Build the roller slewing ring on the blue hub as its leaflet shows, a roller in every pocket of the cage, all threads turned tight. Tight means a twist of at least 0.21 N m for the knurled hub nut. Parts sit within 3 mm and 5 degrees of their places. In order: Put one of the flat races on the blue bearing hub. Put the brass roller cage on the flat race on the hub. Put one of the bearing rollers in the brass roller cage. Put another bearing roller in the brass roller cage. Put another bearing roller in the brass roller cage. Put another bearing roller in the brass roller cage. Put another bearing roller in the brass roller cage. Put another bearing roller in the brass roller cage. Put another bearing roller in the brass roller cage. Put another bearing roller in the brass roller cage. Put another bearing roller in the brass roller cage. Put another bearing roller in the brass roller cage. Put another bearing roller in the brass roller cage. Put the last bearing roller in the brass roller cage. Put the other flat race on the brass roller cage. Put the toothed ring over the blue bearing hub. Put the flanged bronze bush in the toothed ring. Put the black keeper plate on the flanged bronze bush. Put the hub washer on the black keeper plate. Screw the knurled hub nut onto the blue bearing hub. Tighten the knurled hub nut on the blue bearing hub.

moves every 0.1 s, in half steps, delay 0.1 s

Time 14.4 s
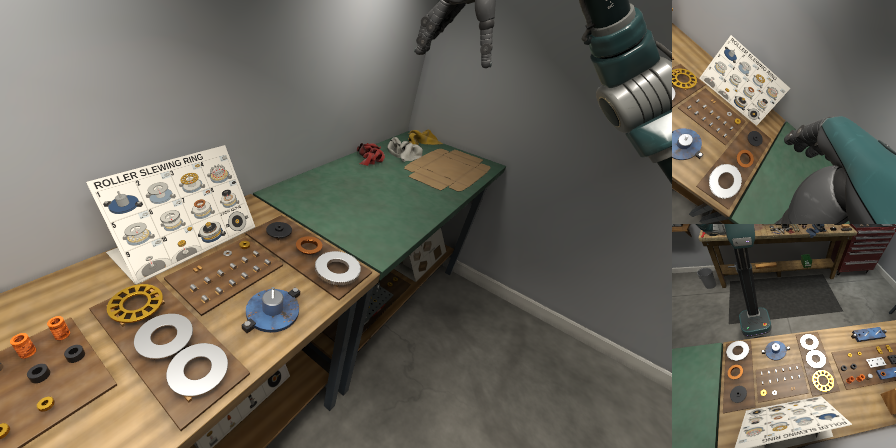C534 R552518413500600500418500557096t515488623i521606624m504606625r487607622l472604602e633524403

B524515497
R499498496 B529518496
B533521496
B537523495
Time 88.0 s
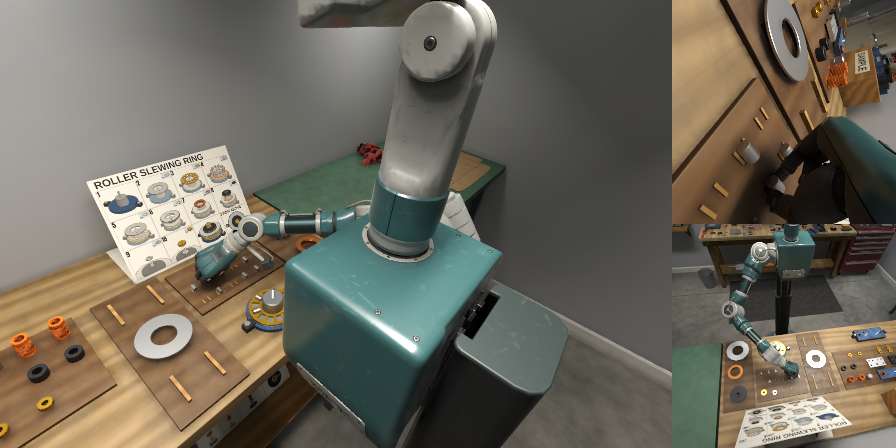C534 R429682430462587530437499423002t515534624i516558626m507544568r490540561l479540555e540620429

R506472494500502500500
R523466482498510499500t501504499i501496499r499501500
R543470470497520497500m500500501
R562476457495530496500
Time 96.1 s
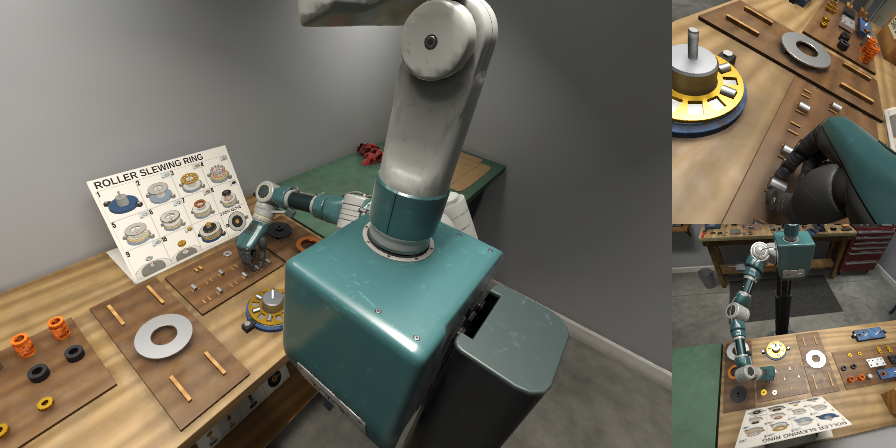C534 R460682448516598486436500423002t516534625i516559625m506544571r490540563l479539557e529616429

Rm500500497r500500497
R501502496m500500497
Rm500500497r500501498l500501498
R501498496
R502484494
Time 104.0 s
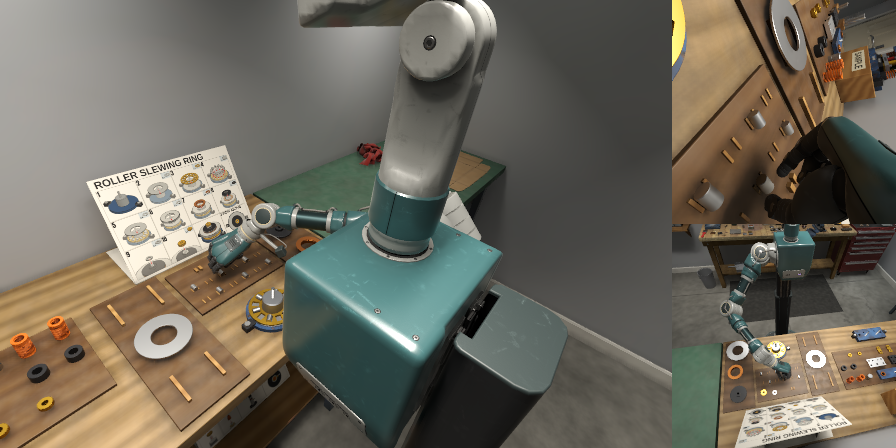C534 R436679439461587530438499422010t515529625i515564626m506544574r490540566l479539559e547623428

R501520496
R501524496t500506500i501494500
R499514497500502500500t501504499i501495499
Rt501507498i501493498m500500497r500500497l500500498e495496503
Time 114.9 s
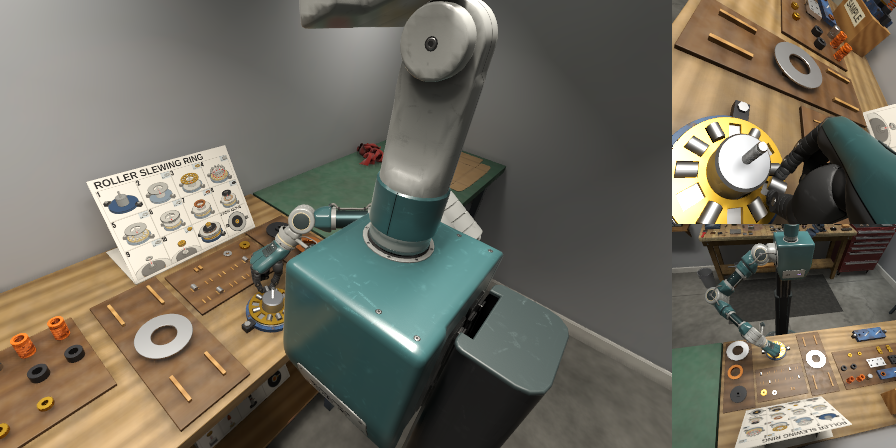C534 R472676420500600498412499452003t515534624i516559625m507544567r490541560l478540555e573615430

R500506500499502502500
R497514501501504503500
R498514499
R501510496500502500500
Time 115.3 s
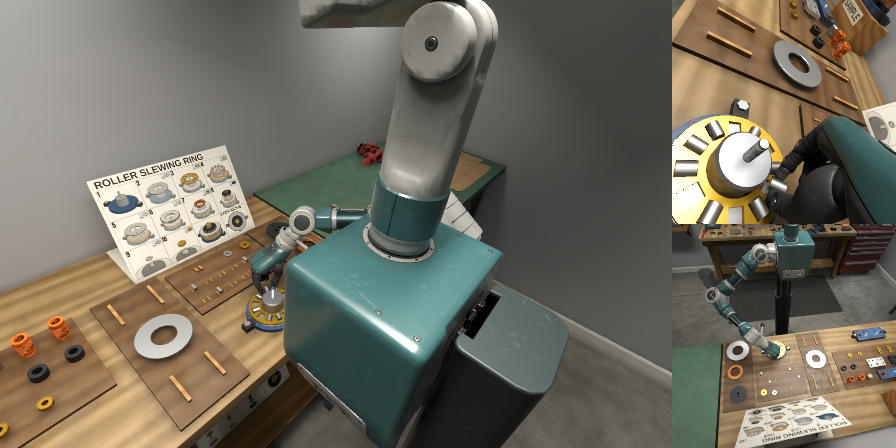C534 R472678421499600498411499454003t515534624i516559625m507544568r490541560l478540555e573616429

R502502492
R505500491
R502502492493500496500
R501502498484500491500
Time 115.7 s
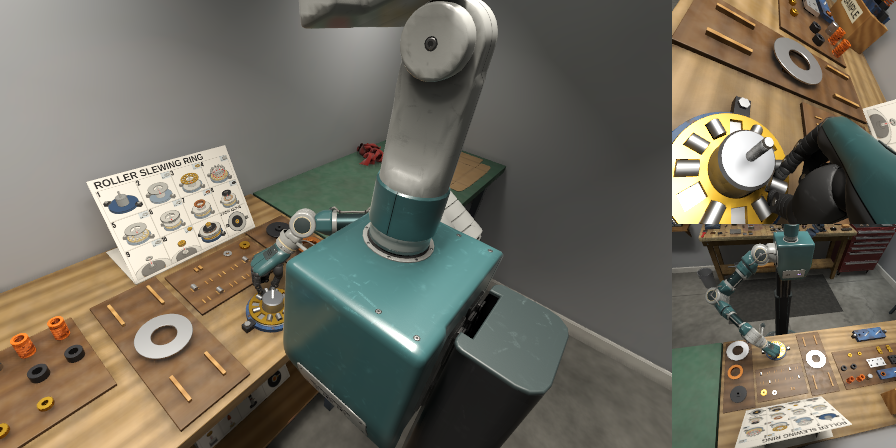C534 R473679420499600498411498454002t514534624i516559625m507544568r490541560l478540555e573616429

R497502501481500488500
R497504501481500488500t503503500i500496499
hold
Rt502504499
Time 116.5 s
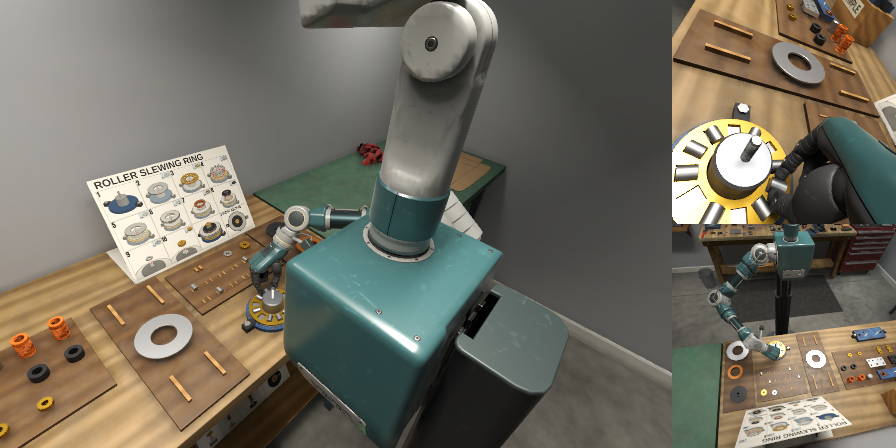C534 R472679420507599485411499454002t515534624i516559625m507544567r490541560l478540555e569618429

R501502496500500500500
hold
hold
Rt501503500i500497499m500500499
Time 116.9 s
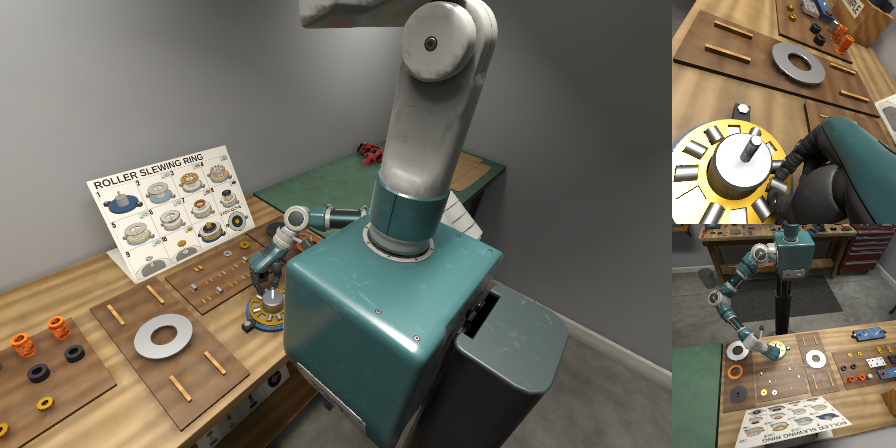C534 R472679420507598484411499454002t515534624i516558625m507544567r490541559l479541554e569618429

Rt500501500i500499500m500500499
Rt500499500i500501500m500500501
Rt500498500i500502500m500500501
Rt500497500
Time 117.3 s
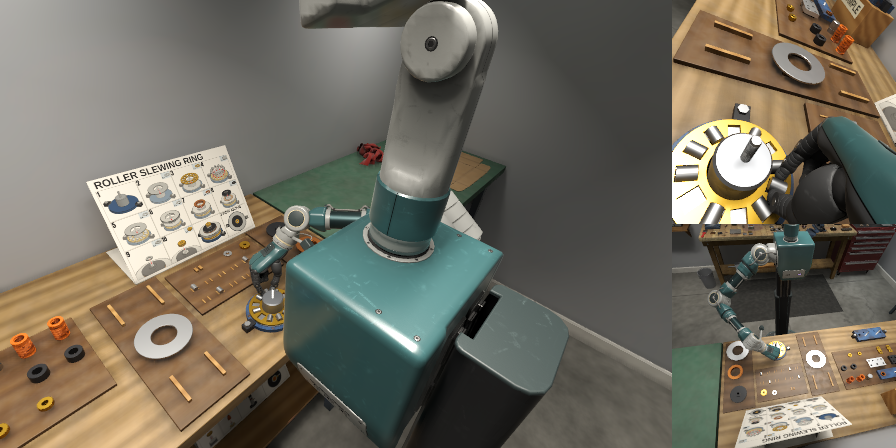C534 R472679420507598484411499454003t515534624i516559625m507544567r490541559l479541554e569618429

Rt500496500i499503500
Ri499504500
Rt501496500
R501498496t501495501i499505501
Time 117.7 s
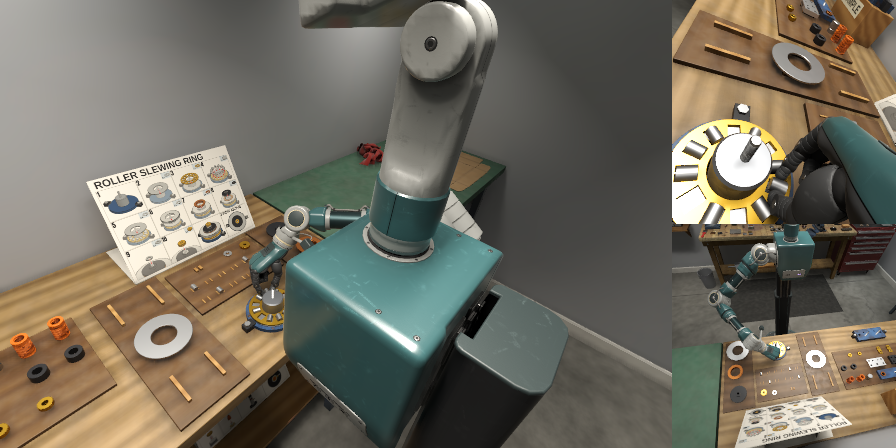C534 R472679420507598484411499454004t514533623i516560624m507545568r490541559l479541554e569618429

R500482500
R496468507502498501500t501494501i499505501
R487464521508494507500t501497501
R477472533513490511500t500501500m500500502r500500502l500499502
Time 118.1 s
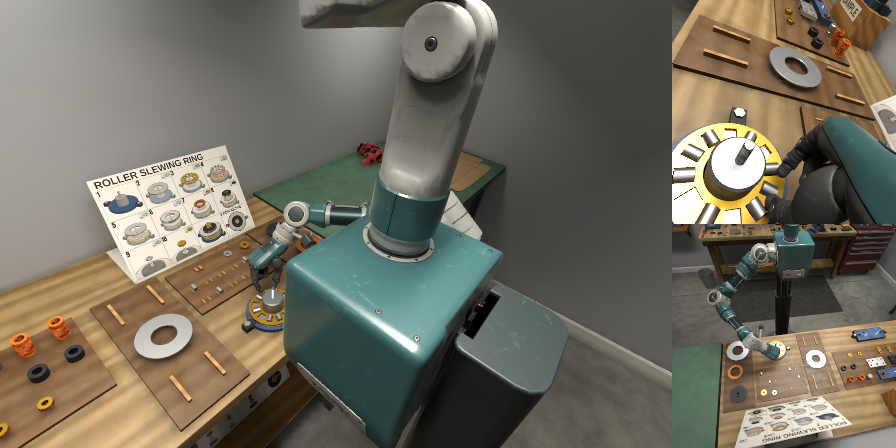C534 R471674422506599486412499453012t515528624i515564625m507545568r490541559l479541554e568616430

R471486543520486515500l500500503
R468498547524484518500m499500502
R470504549525482521500i500499500m499500502r500500502l500500503
R468506548525482521500
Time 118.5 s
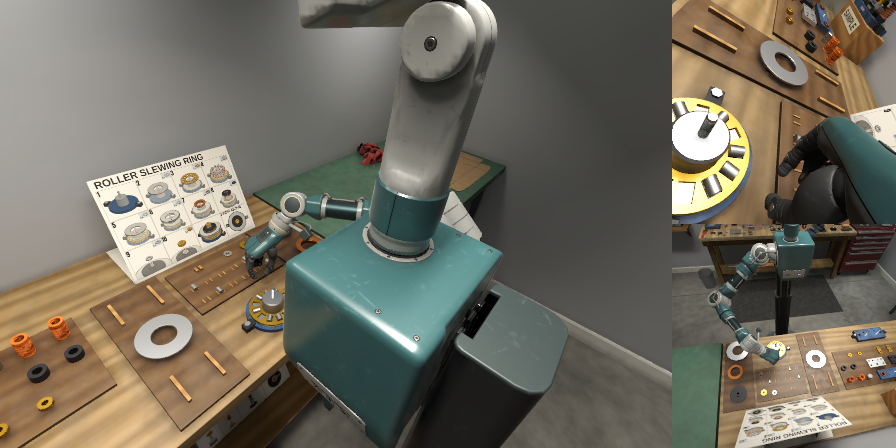C534 R465673433495600501418496443010t515530624i515565625m506544570r490541562l479541557e564617431

R469506551527482521500t500500501m500500502r499500502
R468506548527480521500m500500502r499500502l500499501
R470506549527480521500m500500502
R468506548525482521500m500500502r500500502e477506499
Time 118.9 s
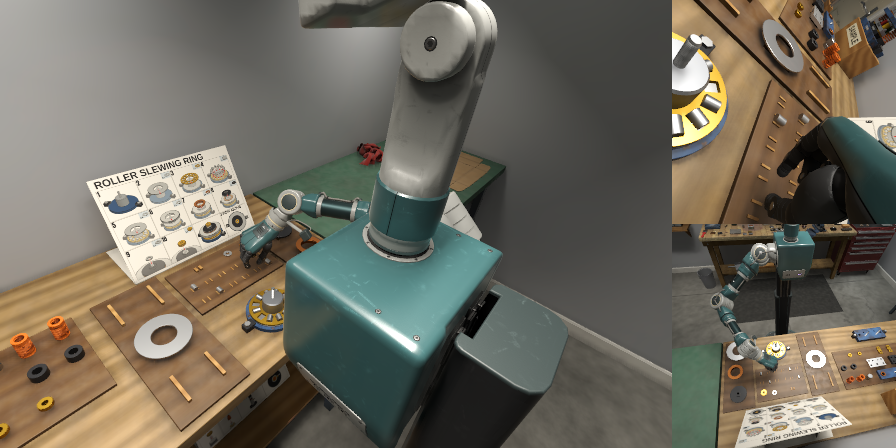C534 R457674445479596518427497431010t515530625i515564625m506544572r490541564l478540559e560619430

R470506549525482521500l501500501e477506499
R470508547523482520500m500500502
R479516533519488514500r500499501
R488522517512494508500
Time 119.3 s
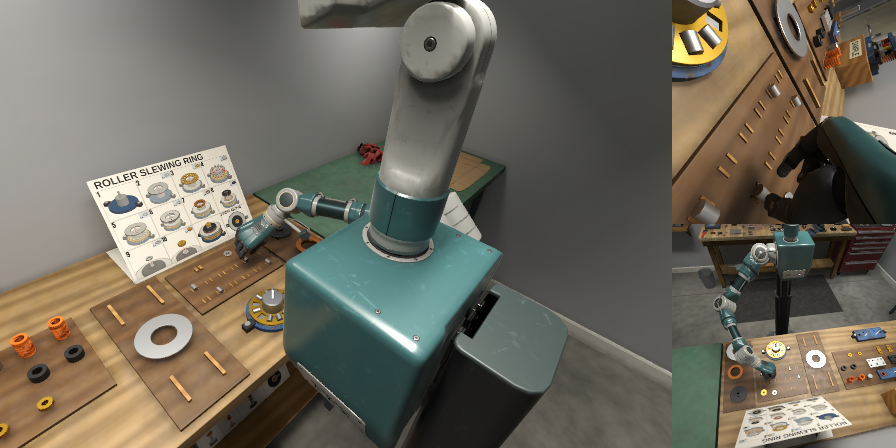C534 R451676455464589529436499423010t515530625i515564625m506544574r490541565l479539559e556620430

R497516503
hold
hold
hold
R501502498t500502500
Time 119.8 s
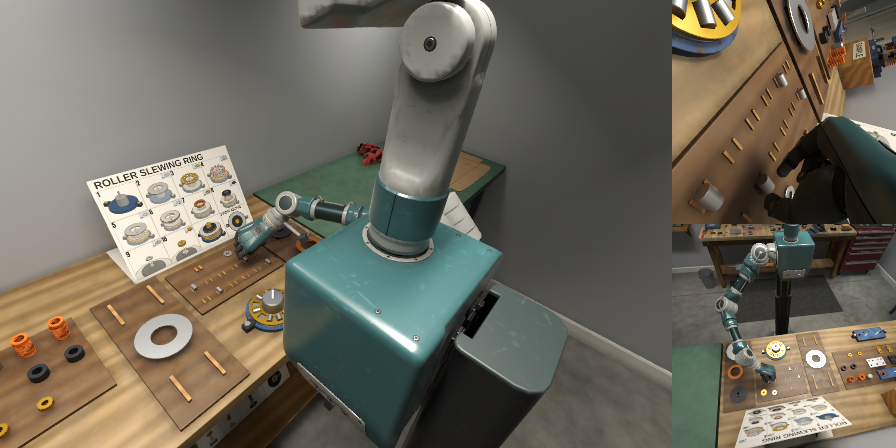C534 R450679456462588530437500422009t515530625i515564625m506544574r490540566l479539560e555621429

R501514498499498502500t500506500i501495500
R499524496
R499520496i501495500
R499508496t500504499i500497499m500500499
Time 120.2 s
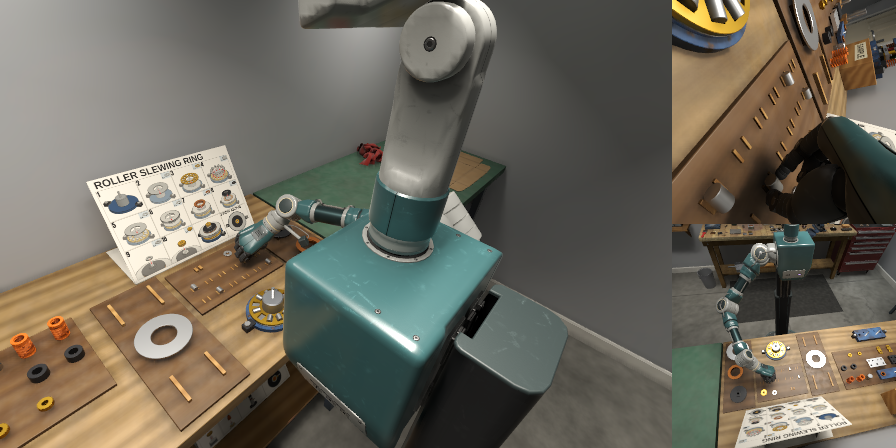C534 R450682456461587530438499422003t515534625i516560626m506544574r490540566l479539560e554623428

R501504498t501507498i501494498m500500497r500500497l500500498
hold
Rt502507498m500500497r500500497l500500497
Rt501507498m500500497r500500497
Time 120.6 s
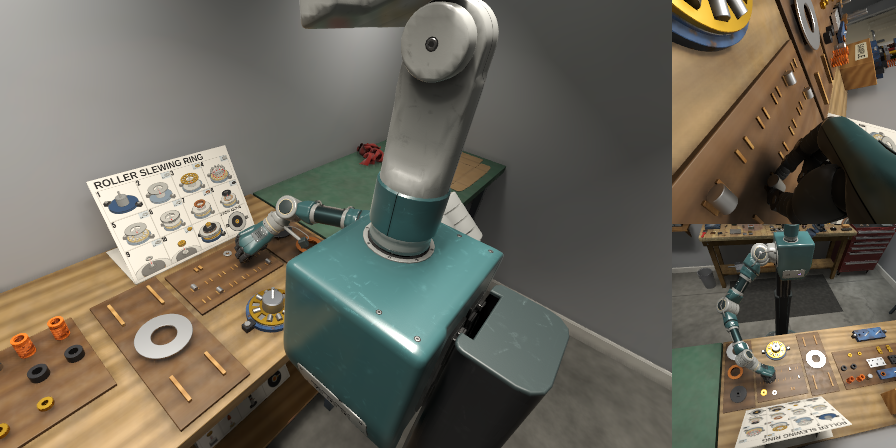C534 R450682456461587530438499422002t515535625i516560625m506544571r490540563l479540557e554623428

Rm500500497l501500498
R501502496m500500497r500501497l500501498
hold
R501498496m500500498l500501498
R501484496
R504470493501498498500t501506499i500495499r500501499
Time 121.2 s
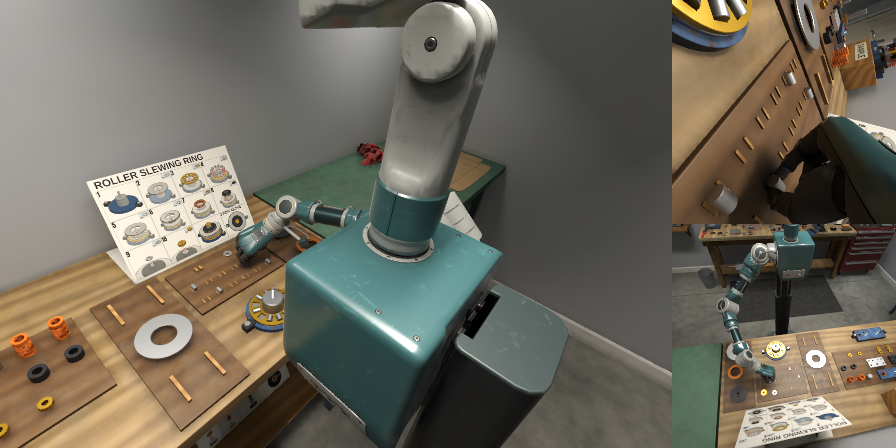C534 R450682456462587530438499422002t515535624i516560625m506544567r490541560l478541554e554623428

R524460470499488496500t502505499i500496499r500501500
R549464444498478493500l500499501
R566468427496470492500m500500501r500500501
R570468420497466491500t500505499e556470508
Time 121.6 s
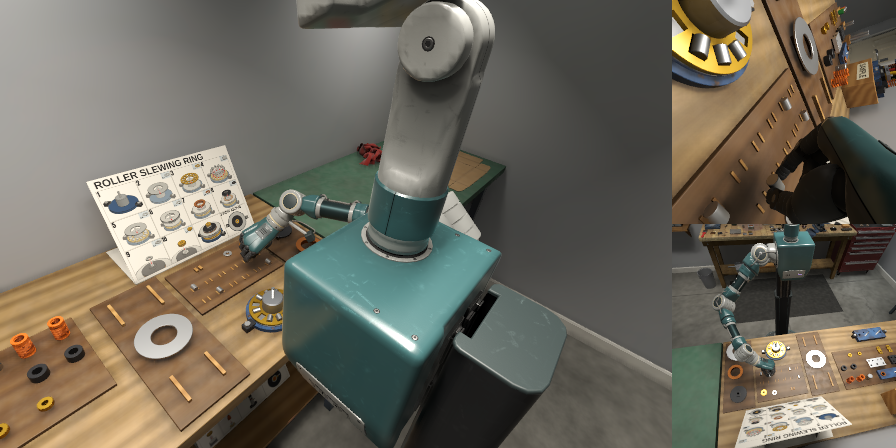C534 R459674446461589524448500414002t516535625i516560626m506544567r490542560l478540554e563619430

R571470416497464491500e552468508
R571472416495464490500
R574474414495466488500i501494498
R573472416495466488500t501506498
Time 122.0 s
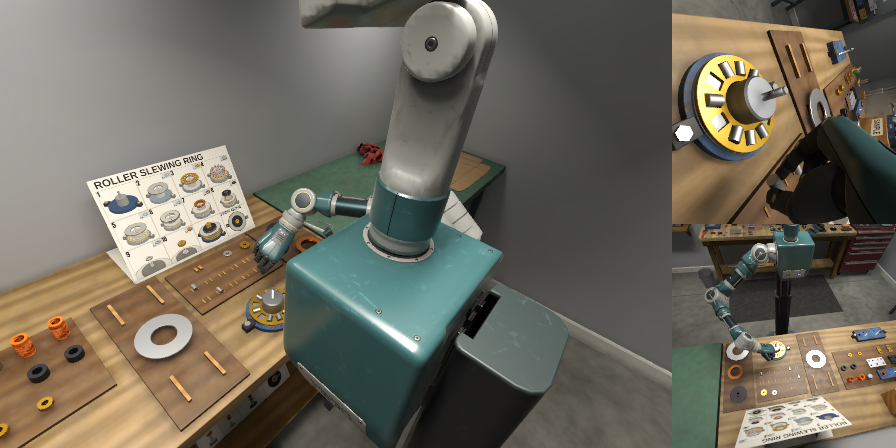C534 R474669429463592512471501404002t515535625i516560625m507544568r490541560l478540555e574613431

R571472416495464490500m500500499r500500499l501501499
R568478419495466490500
R555504434497472491500
R538536453498480493500
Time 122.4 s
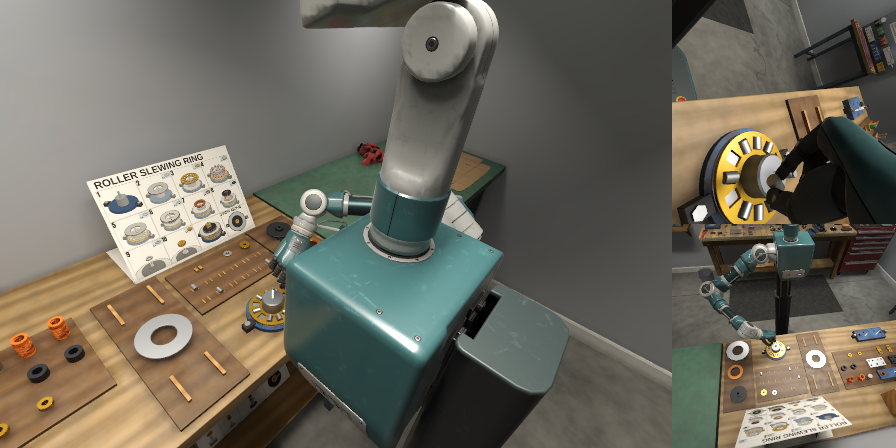C534 R487666413468595502494500400002t516536625i516560625m507544567r490541559l479541554e580608430

R519556474
R506556489t500505498i500496499
R501536498m500500501r500500501l500500501
hold
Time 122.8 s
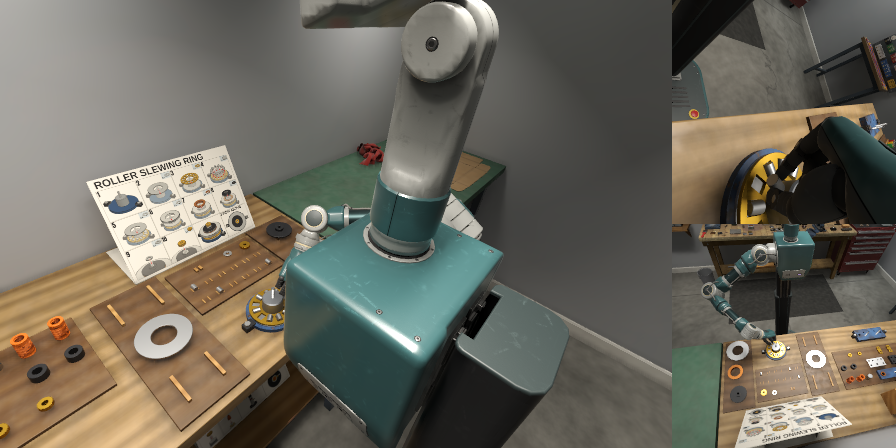C534 R490676410469595500498499400002t515536624i516560625m507544567r490541559l479541554e580612429

Ri501495499
hold
R501500498500498500500
R501506496498496499500
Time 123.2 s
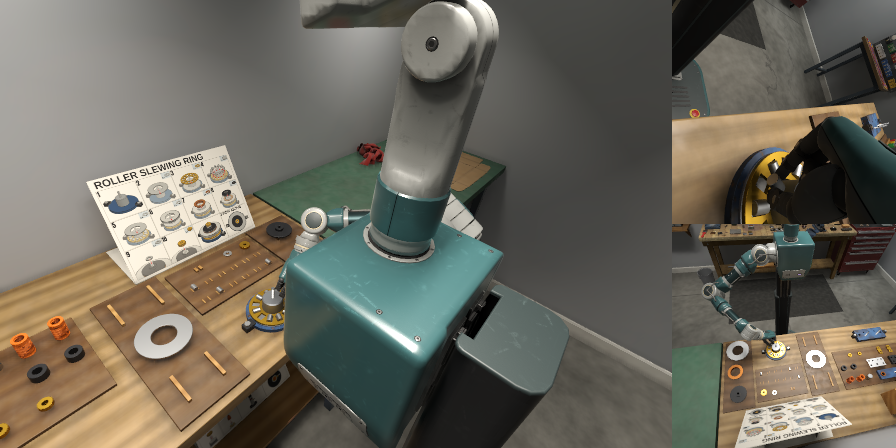C534 R490676410469595500498499400002t515536624i516560626m507544568r490541560l478541555e580612429

R501514496498492499500
R503514497
R501508498
R497502497
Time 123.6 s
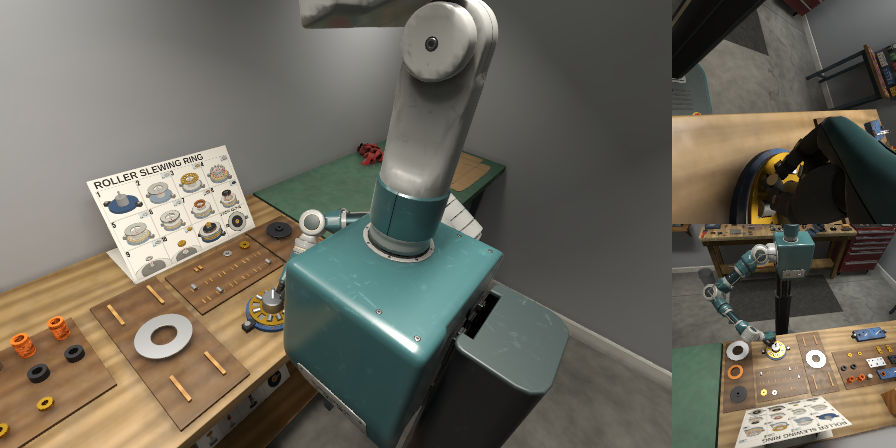C534 R490679410470595498502498400002t515536624i516560626m507544568r490541560l478541555e579614428

R493500496501500503500
R497500497501500511500
R501502496500500519500e524486497
R505504497501500523500
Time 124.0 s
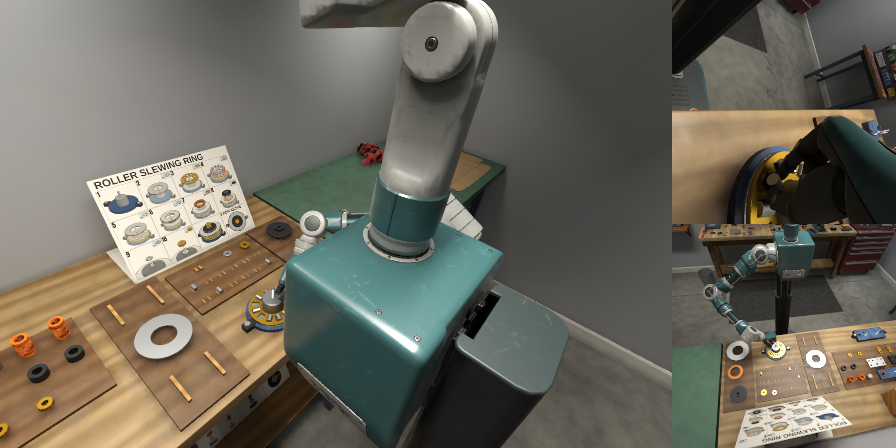C534 R489679410463593498502499400002t515536624i516560626m507544568r490541560l478541555e581613428

R507504498502500521500
hold
R501502498501500504500
hold
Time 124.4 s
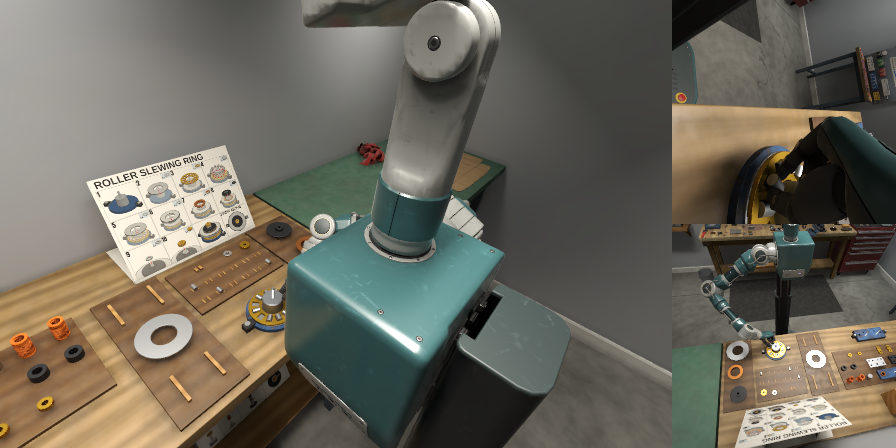C534 R490679410454589499502499400002t515536624i516560626m507544568r490541560l478541555e585611427

hold
Rt500504500
Rt500501500i500499500
Rt500499500i500501500
Ri500502500
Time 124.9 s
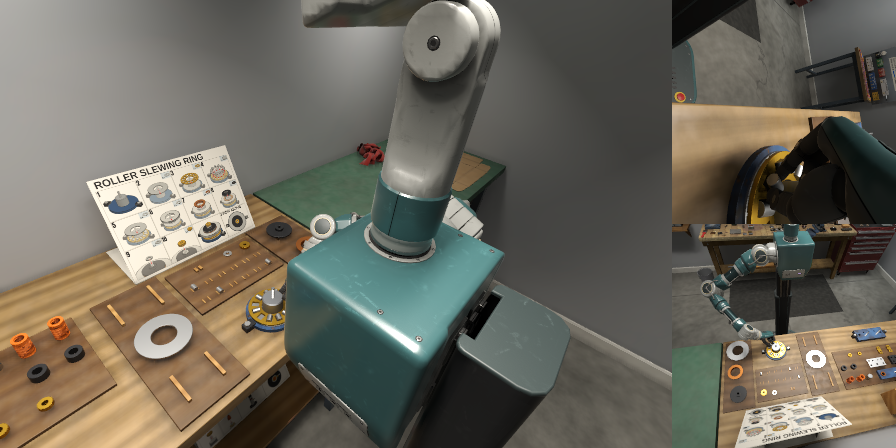C534 R490679410454589499502499400002t515535625i516560626m507544568r490541560l478541555e585611427

Rt500497500i500502500
Rt500496500i500503500
Rt500495500i499505500
Rt500494500
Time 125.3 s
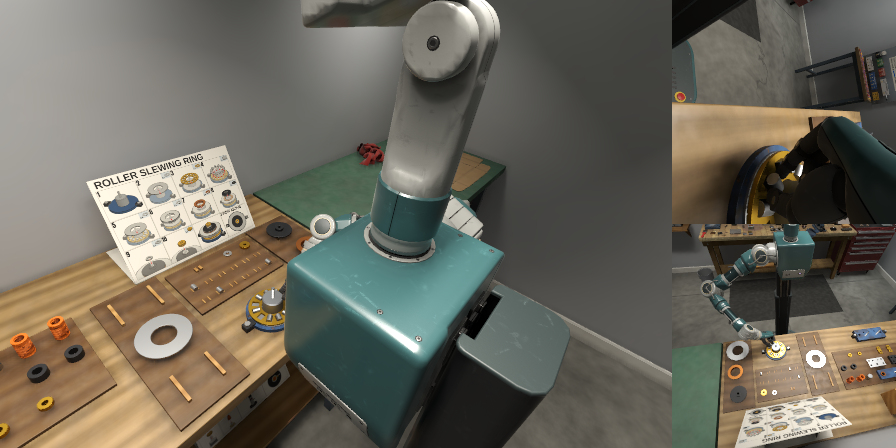C534 R490679410454589499502499400003t516535624i516562625m507544568r490541560l478541555e585611427

Rt500493500i499506500
Rt500493501
R501498498t500492501i499506501
R501482496t500493502i499506502
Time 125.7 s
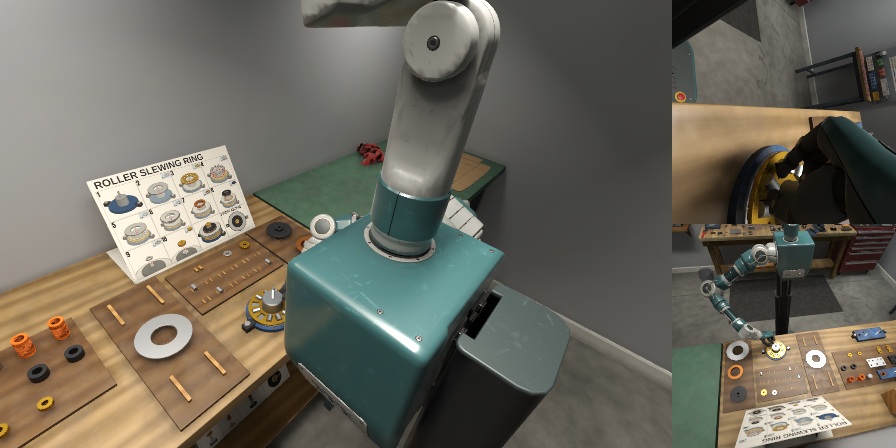C534 R490679410454589499502499400006t516533623i516563624m507544568r490541560l478541555e585611427

R503460497t499492502i499506502
R506428496
R506408496t500501500i500498499m500500502r500500502l500500502
R494416500499504496500t500504500i500496499l500498503
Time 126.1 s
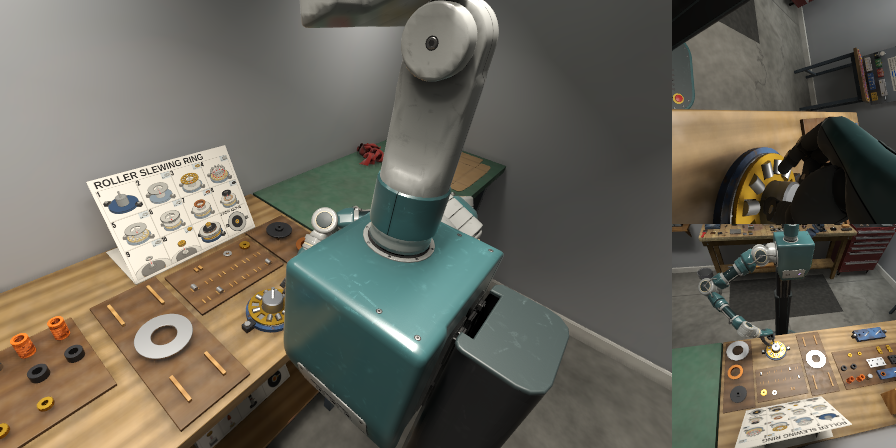C534 R491668410454589499502500400017t515525625i515569626m507544568r490541560l478541555e588605429

R473442504495510488500m500500502
R449480509493518481500m500500502r500500502l501499503
R431510513491524476500
R422524513490528474500i500499500m500500502r500500502
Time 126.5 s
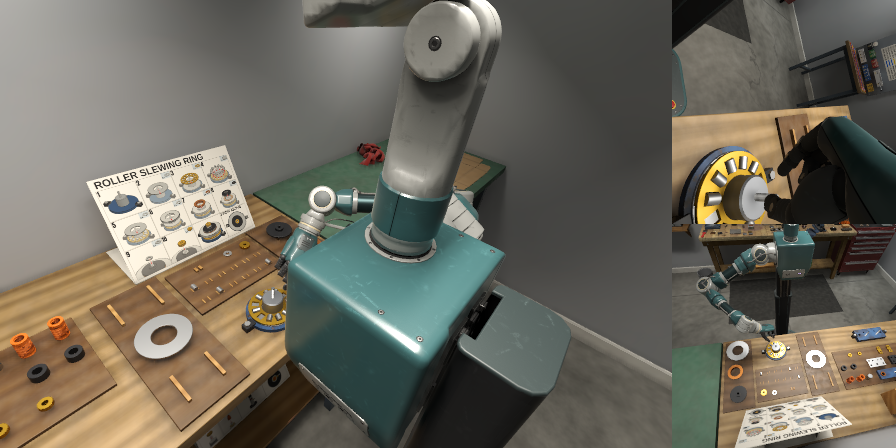C534 R484659412463593500493497400011t515529625i515565626m507544570r490541563l479539558e578609431

R422524513492528472500m499500502r500500502l500500501
R422524513492528472500
R422524515492528472500m500500502r500499501
R424524515491528474500
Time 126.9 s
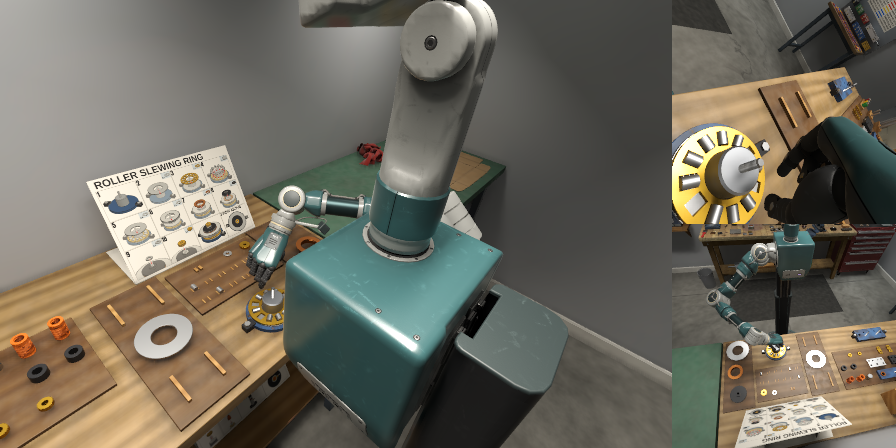C534 R468665415482598498472493404010t515529625i515565626m506544572r490541565l479539560e558617431

R424524515491528474500r500499501e406510497
R424526515491528474500m500500501e405502495
R422524515494528473500e401502487
R424526513493528475500e397500482
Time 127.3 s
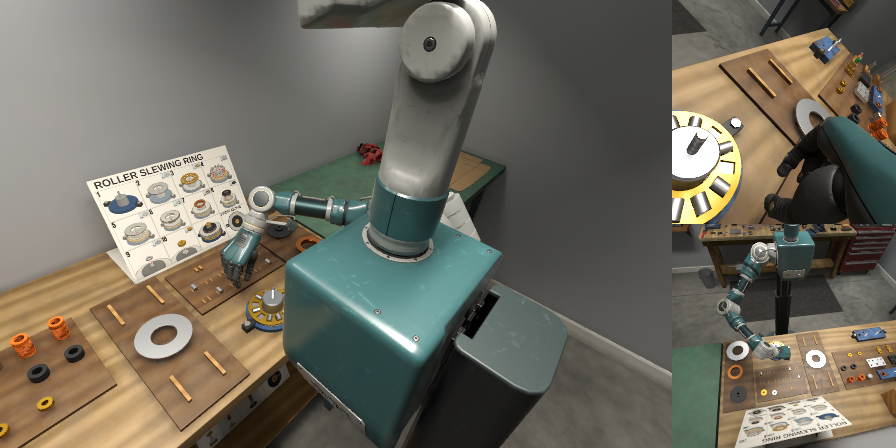C534 R453671419501600493452494412010t515529625i515565626m507544574r490540566l479539560e538618430

R426526514493526475500
R446528510495520482500
R467530504497512489500
R489522501
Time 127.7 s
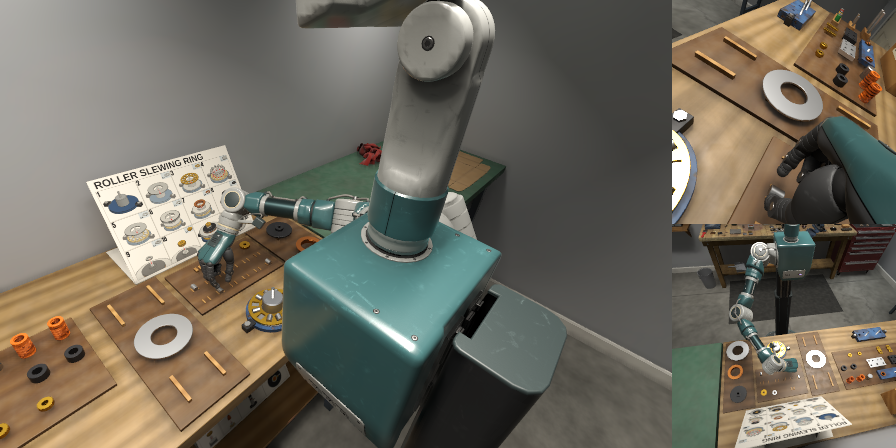C534 R440676422515598487438499421010t515529625i515565626m507544574r490540566l479539560e522618425

hold
R503500499
hold
R499502497t500504500i501497500
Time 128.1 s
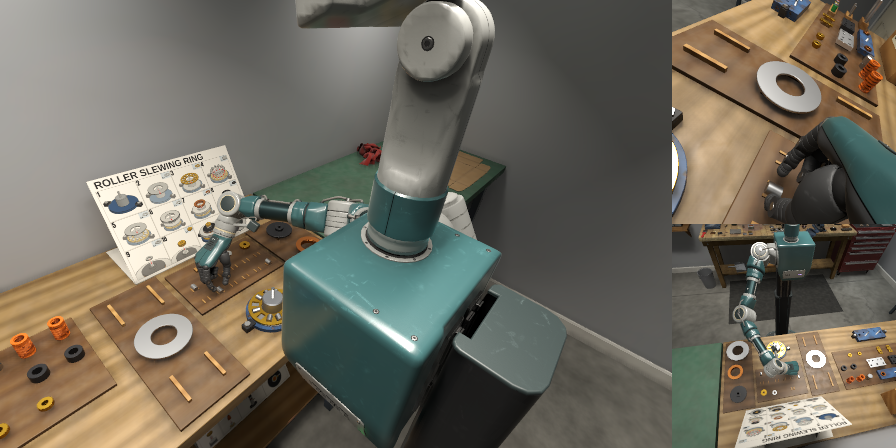C534 R439678422516598487437500422010t515529625i515565626m507544574r490540566l479539560e521618425

R499514497t500506500i501494500
R501524498t500506500
R501520496t500502499i500498499
R501510496t500506498i500495498m500500499r500500499l500500499
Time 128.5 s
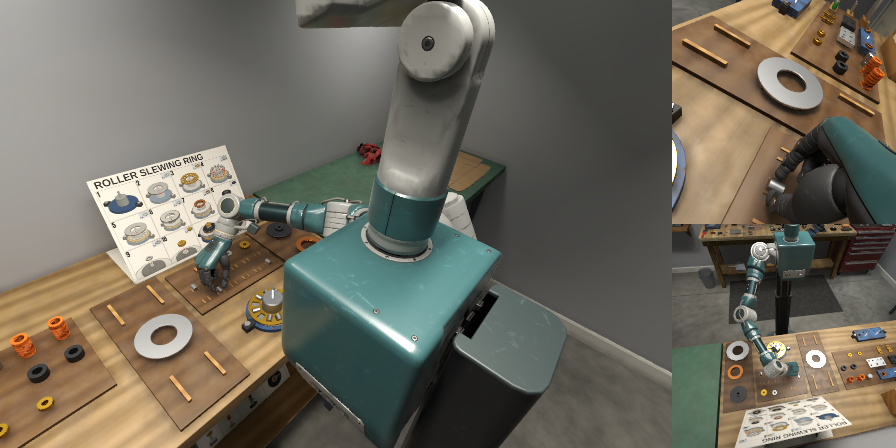C534 R439682422516598487437500422003t515534625i516560626m507544574r490540566l479539560e520619424

R501504498t500507498i500494498m500500497r500500497l501500497
Ri501494499
Rm500500497r500500497
Rm500500497r500500497l500500498
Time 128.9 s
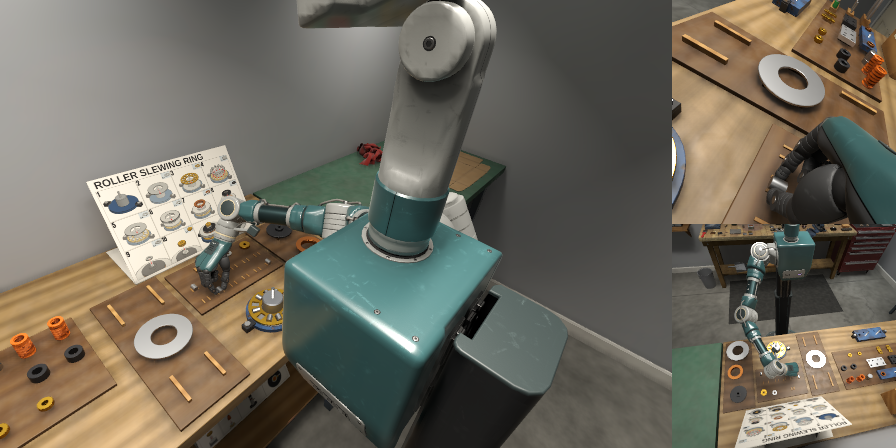C534 R439682422516598487437500422002t515535624i516560625m507544572r490540563l479539557e519619423

Rm500500497l500500498
hold
R503500497m500500497r499501498l500501498
R503498497
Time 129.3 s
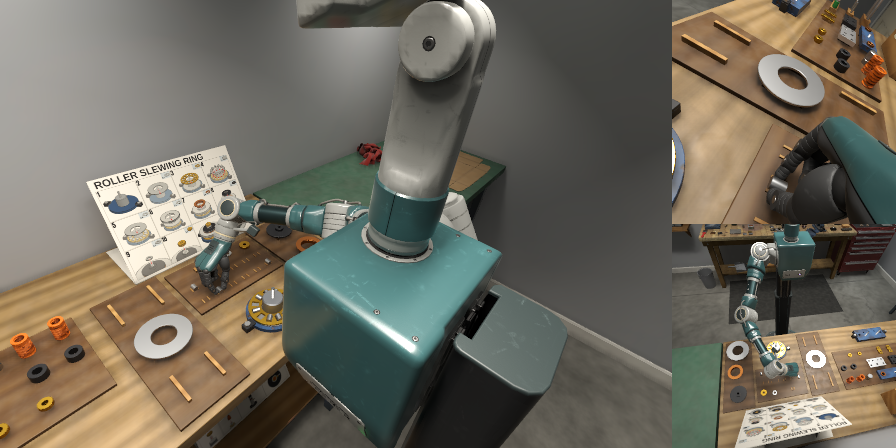C534 R439682422516598487437500422002t515535624i516559625m507544569r491540561l479539555e519619424

R501486496
R504472495
R518468491501490504500
R535476484502478507500
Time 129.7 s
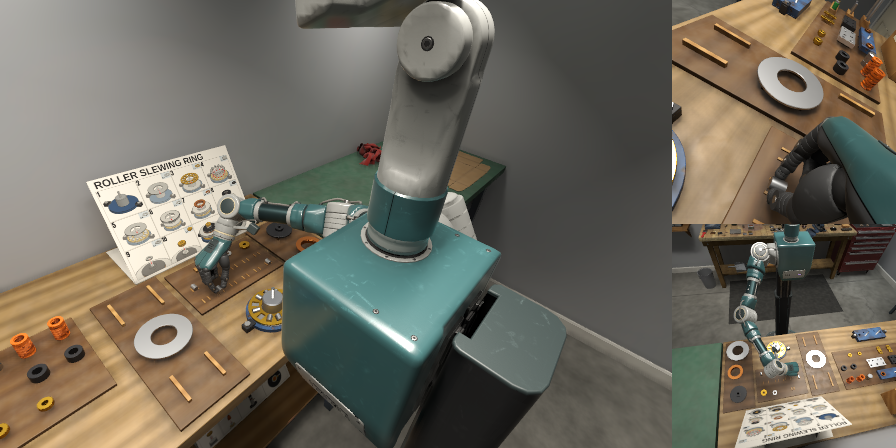C534 R440679422516598487438500422002t515535624i516560626m507544567r490541560l479540554e522619425

R547486477504470508500
R550490474503466509500
R553494473503464509500
R555492473503464509500
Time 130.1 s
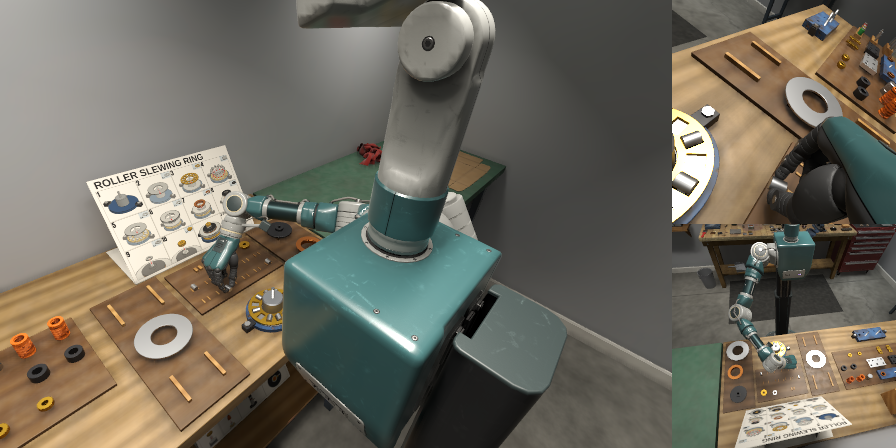C534 R449676418511599492456498410002t515535624i516560626m507544567r490541560l479540554e531620428

R555494473503464509500e536496512
R554494475503464509500e536494512
R552494475503464509500e534496511
R550494474502466507500
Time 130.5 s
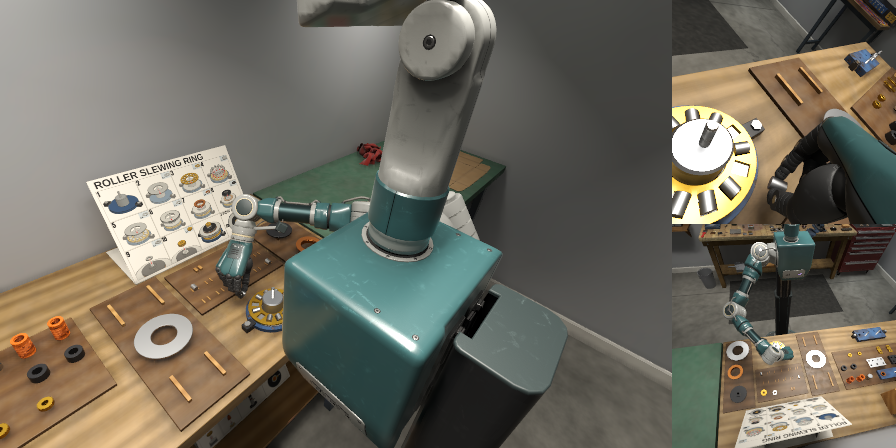C534 R460675414505600498481499402002t515535624i516560626m507544567r490541560l479540554e539619430

R540502479503474505500
R525510487501484504500
R511510493499492502500
R503502497
